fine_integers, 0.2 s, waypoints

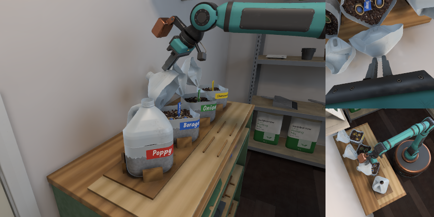R 709 288 314, 62 21 -75, -32 95 0, 14. Camera 124 787 436, 73 -59 -36, -64 -77 -2
70855,28818,31424,-3961,23957,1457,1369

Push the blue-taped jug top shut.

65565,26923,29141,-3960,24014,1456,1368
